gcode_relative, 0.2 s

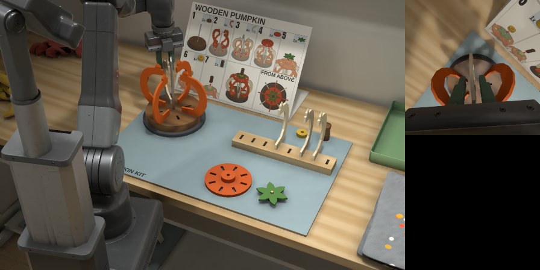R 601 -36 159, 0 0 -100, 49 -87 0, 24. Camera -962 -487 1137, 77 17 -61, 20 -98 -2

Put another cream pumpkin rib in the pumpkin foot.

G91 G1 X0.3 Y-0.2 Z14.4
